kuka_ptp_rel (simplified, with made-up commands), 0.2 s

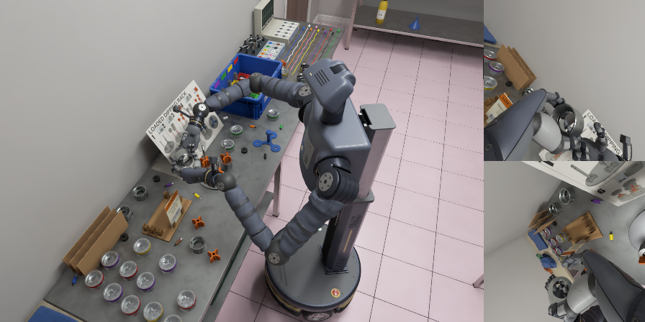R joints 66 54 -71 92 137 -37 96, 611 -110 283, 16 94 31, 35 24 -90, 80, tips 15 -1 124, 24 94 125, 7 94 125, -10 40 66, -22 39 60. L joints 34 16 -39 112 14 -48 111, 592 -50 291, 31 -94 -13, -94 -32 9, 56, tips 14 -11 125, 23 -83 125, 6 -82 125, -10 -43 56, -22 -42 51. Torso joints 721. Base. Camera 387 911 1305, -1 -67 -74, -100 6 -4

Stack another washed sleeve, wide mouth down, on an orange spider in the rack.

R: PTP_REL {A1 0.48, A2 -0.91, A3 -0.99, A4 2.16, A5 -1.58, A6 2.50, A7 2.18}
R: GRIP(71.7)
R: SET_thumb({thumb_x -0.1, thumb_y 5.4, thumb_z 0.5})
R: SET_index({index_x 0.1, index_y -3.9, index_z 0.7})
R: SET_middle({middle_x -1.0, middle_y -4.2, middle_z 0.0})
L: GRIP(41.4)
L: SET_middle({middle_x -1.0, middle_y -0.3, middle_z 0.9})
